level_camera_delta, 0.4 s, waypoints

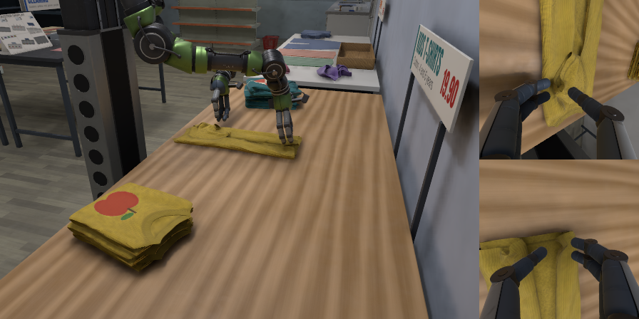R 159 450 1049, 17 91 -37, -32 -31 -90, 36, tips 0 -27 146, 12 26 146, -12 26 146. L -72 446 1244, -4 81 -59, -33 -57 -76, 26, tips 0 22 145, 12 -22 146, -12 -21 146. Base. Camera 504, 0 45 89, 100 0 0

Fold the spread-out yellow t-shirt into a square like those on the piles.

R493458487535473498500t500500500i500501500m500500501 L539433494528507476501t500500500i500500500m500500500
